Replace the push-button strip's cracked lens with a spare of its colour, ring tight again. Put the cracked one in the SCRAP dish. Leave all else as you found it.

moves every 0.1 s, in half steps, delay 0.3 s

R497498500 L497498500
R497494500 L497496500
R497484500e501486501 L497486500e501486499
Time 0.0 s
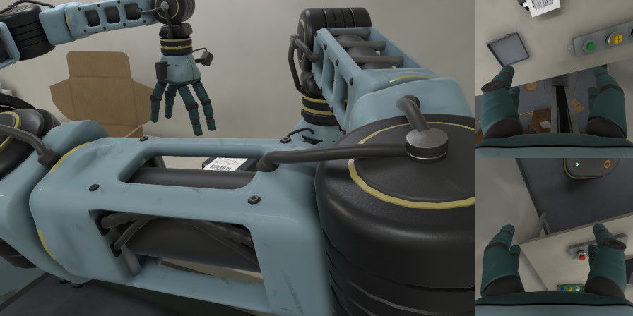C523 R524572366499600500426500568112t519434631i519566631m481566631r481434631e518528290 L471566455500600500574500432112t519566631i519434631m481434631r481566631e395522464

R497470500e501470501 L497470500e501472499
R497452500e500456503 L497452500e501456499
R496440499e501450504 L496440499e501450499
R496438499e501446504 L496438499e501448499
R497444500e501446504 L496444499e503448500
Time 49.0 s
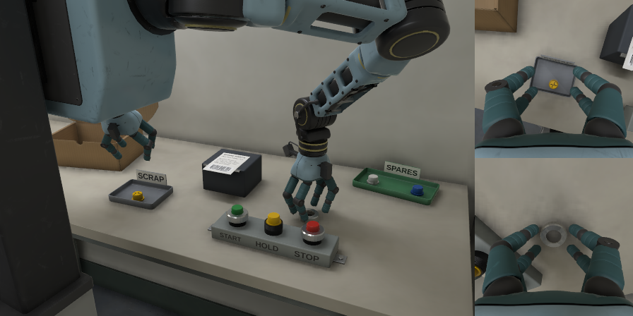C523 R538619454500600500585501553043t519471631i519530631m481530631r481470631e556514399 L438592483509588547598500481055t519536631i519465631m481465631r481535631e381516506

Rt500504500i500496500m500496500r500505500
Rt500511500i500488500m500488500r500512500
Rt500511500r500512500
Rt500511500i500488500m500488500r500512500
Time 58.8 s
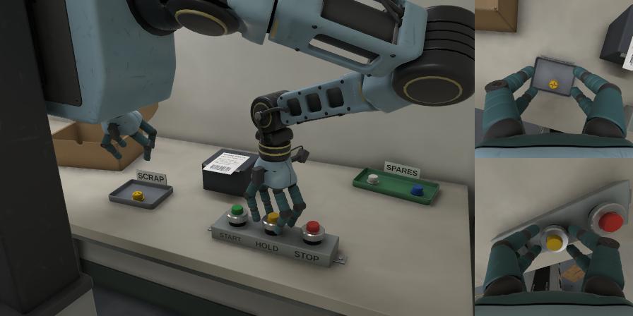C523 R515610431500600500573500431041t518472631i519529631m481529631r481471631e557523375 L438592483509588547598500481055t519536631i519465631m481465631r481535631e381516506

R500500500500342500500
R500500500500342500500
R499498499499342499500
R499498499500342500500
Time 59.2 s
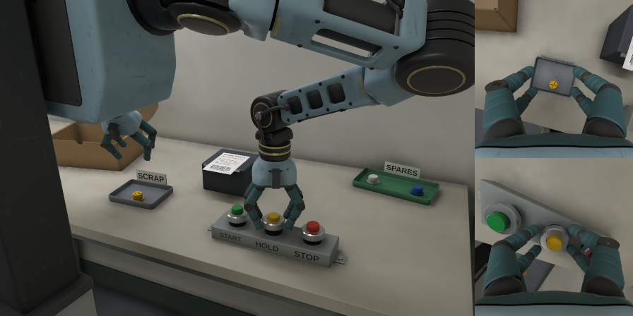C523 R515610431499600500600500508041t518472631i519529631m481529631r481471631e558521377 L438592483509588547598500481055t519536631i519465631m481465631r481535631e381516506

R499498499500342500500
R499500499500348500500e504478521
R499500499501388499500
R499500499501434499500
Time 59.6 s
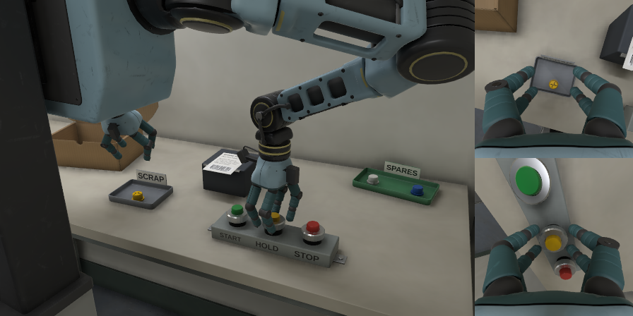C523 R515610431500600500561500579041t518472631i519529631m481529631r481471631e559518380 L438592483509588547598500481055t519536631i519465631m481465631r481535631e381516506

R499498499
R499498499500490500500
hold
hold
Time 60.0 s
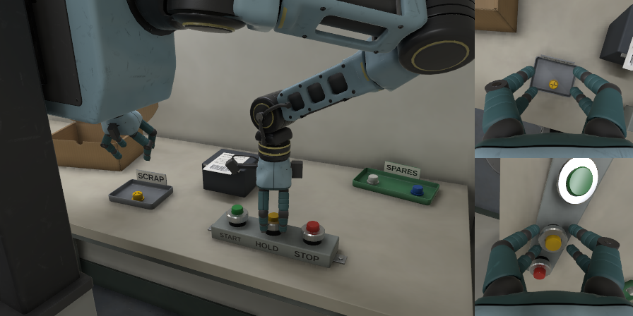C523 R515611431500600500508500600041t518472631i519529631m481529631r481471631e559515383 L438592483509588547598500481055t519536631i519465631m481465631r481535631e381516506

hold
R499500499500544500500t500506500i500495500m500494500r500505500
R499500499500586500500t500512500i500489500m500488500r500512500
R500500497500624500500t500512500i500489500m500487500
R501500499500638500500t500499500i500489501m500489500r500501501
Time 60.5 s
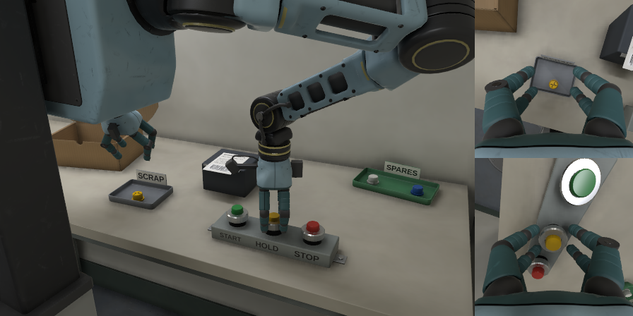C523 R515610431500600500506500600041t518472631i519529631m481529631r481471631e559515383 L438592483509588547598500481055t519536631i519465631m481465631r481535631e381516506

R500500500500644500500t500504498i500497499m500493497r500505498e497516486
R500502500500646500500t500511496i500489496m500484494r500515495
R497502497500648500500t500518494i500482492m500478490r500525490
R499500499500648500500t500518494i500479491m500475489r500526490
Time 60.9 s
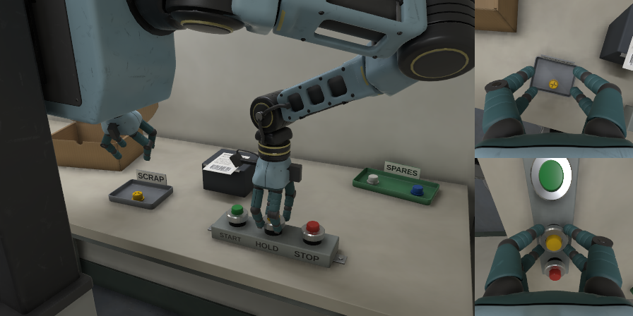C523 R515610431500600500554500584027t519478632i519521632m481522633r481476632e559517381 L438592483509588547598500481055t519536631i519465631m481465631r481535631e381516506

R499500499501648501500r500525490
R499500499501648501500t499515494
R499500499500646500500e496514487
R497500500500646500500
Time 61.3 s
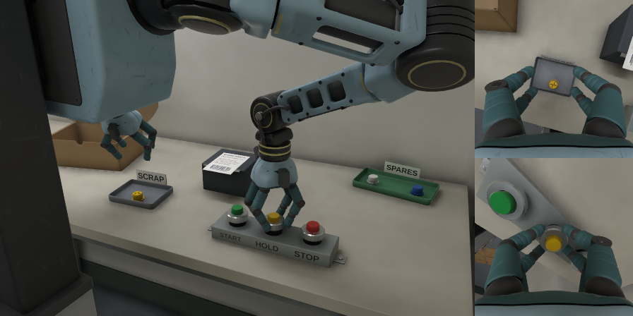C523 R516611431500600499598500522023t519480631i519520631m481521631r481478631e558520378 L438592483509588547598500481055t519536631i519465631m481465631r481535631e381516506

R497500500500646500500
R497498500500648500500
R497500500500648500500
R497500500501648499500e496514490
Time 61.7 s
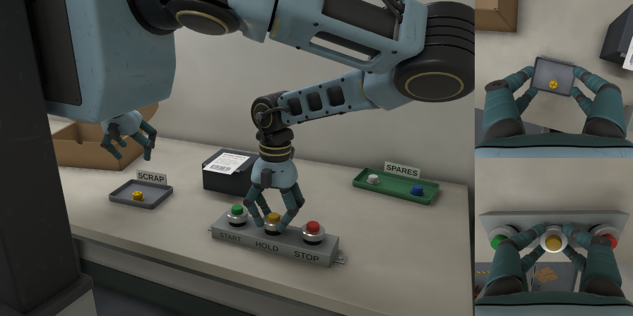C523 R516611431500600500585500447023t519481630i519520631m481521631r481478631e557523376 L438592483509588547598500481055t519536631i519465631m481465631r481535631e381516506

R497500500501648499500
R497500500501648499500
R499498501501648501500t499514495i501478491
R499500501501646501500
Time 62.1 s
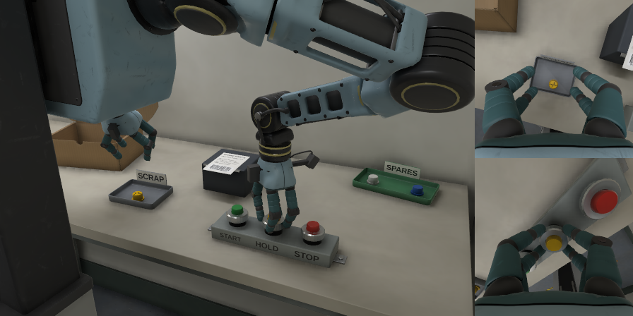C523 R516611431500600500523500403023t519481630i519520631m481521632r481479631e556525374 L438592483509588547598500481055t519536631i519465631m481465631r481535631e381516506

R499500501501646501500
R499500501500646500500e494512492
R499498501500648500500
R499498501501648499500
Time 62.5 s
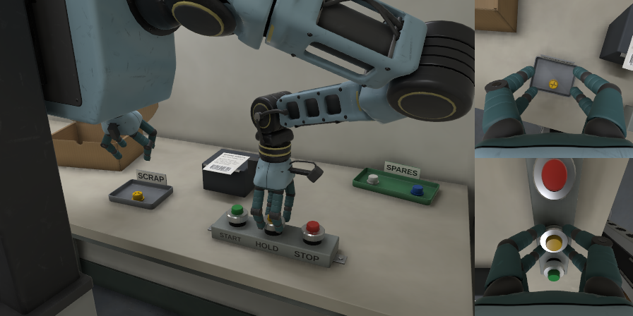C523 R516611431500600500457500410023t519481630i519520631m481521631r481479631e555528372 L438592483509588547598500481055t519536631i519465631m481465631r481535631e381516506

R499498501501648499500
R499500501501648499500t499511496i501483493m501480492r501517493
R499500501500648500500t500504499i500494498m500493498r500506498e493514493
R499498501500632500500t500499500i500501500m500501500r500499500
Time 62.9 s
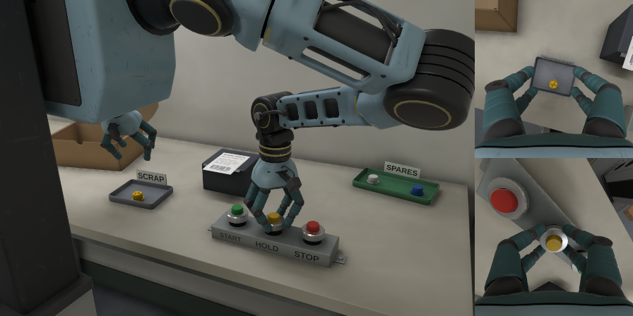C523 R515611431500600500403499475023t519481630i519520631m481521631r481479631e554530370 L438592483509588547598500481055t519536631i519465631m481465631r481535631e381516506

R499498501500558500500t500497500i500503500m500503500r500497500
R499498501500470500500t500496500i500505500m500505500r500496500
R500500500500398500500t499493500i500507500m500507499r500493500
R500500500500362500500t499493500i500506500
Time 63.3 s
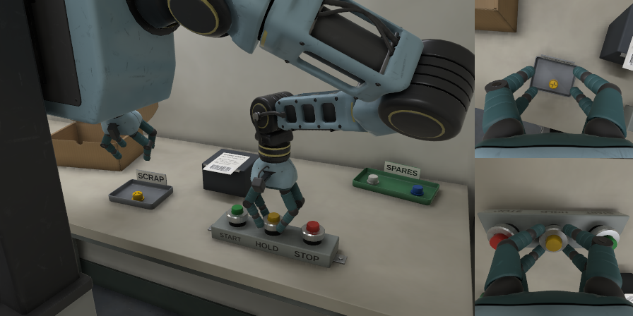C523 R515611431500600500413500549026t520479631i519521631m481522632r481477631e553532369 L438592483509588547598500481055t519536631i519465631m481465631r481535631e381516506

R499500499501348499500i500503500m500503500r500498500
R499498499501344499500t500499500e510480516
R499498499501342499500
R499498499499342499500m500499500
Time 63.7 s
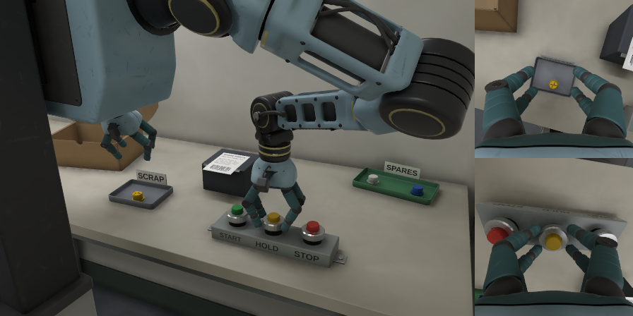C523 R515611431500600500405500533038t519473631i519527631m481528631r481472631e553531369 L438592483509588547598500481055t519536631i519465631m481465631r481535631e381516506

R499498499499342499500
R499498499499342499500
R499498499500342500500
R499500499500342500500e509482514
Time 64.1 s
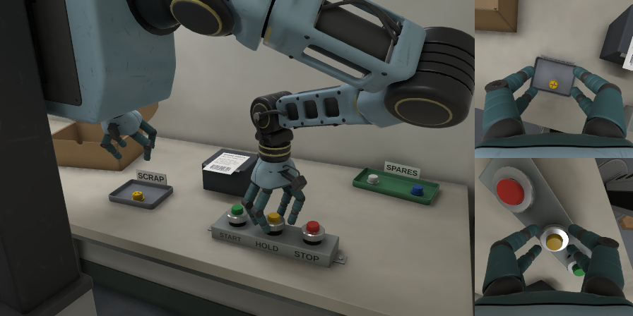C523 R515611431500600500417500444042t519471631i519529631m481529631r481471631e555528371 L438592483509588547598500481055t519536631i519465631m481465631r481535631e381516506

R499500499500342500500
R499500499500342500500
R499498499500342500500
R499498499500342500500
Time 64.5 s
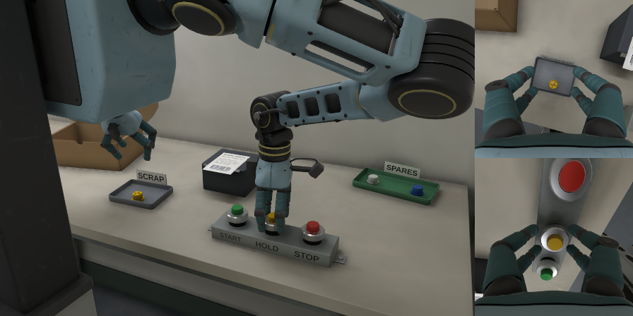C523 R515611431500600500486500401042t519471631i519529631m481529631r481471631e556526373 L438592483509588547598500481055t519536631i519465631m481465631r481535631e381516506

R499498499500342500500e507480518
R499500499500342500500
R500498500501342499500
R499500499500342500500
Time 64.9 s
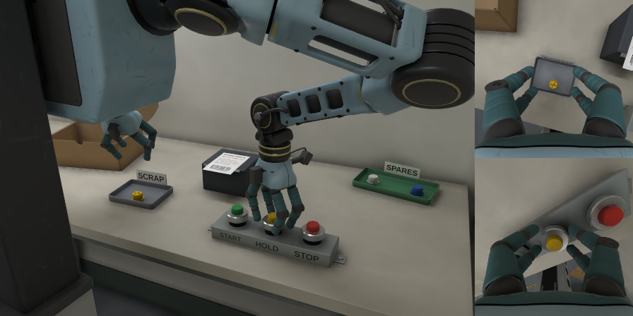C523 R515611431500600500564500423042t519471631i519529631m481529631r481471631e557524375 L438592483509588547598500481055t519536631i519465631m481465631r481535631e381516506

R499498499500342500500
R500500497500342500500e504478521
R500498497500342500500
R499500499500348500500
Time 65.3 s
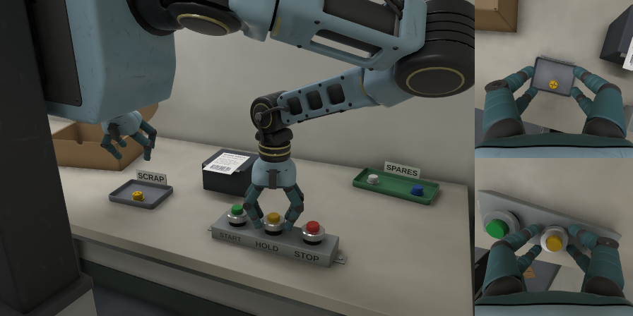C523 R515611431500600500600500496042t519471631i519529631m481529631r481471631e558521378 L438592483509588547598500481055t519536631i519465631m481465631r481535631e381516506

R499498499500388500500
R499500499500432500500
hold
hold
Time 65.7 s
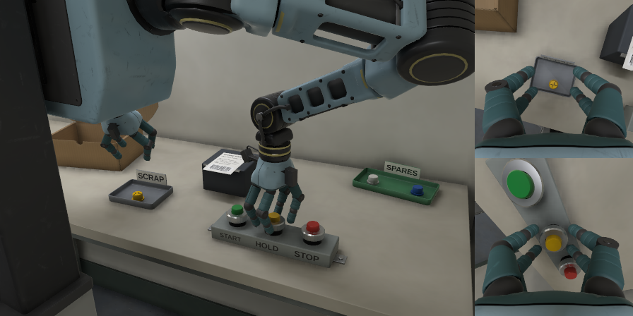C523 R516611431500600500571500571042t519471631i519529631m481529631r481471631e559518380 L438592483509588547598500481055t519536631i519465631m481465631r481535631e381516506

hold
hold
R499498499500544500500t500505500i500494500m500494500r500506500
R499498499500586500500t500511500i500488500m500488500r500512500
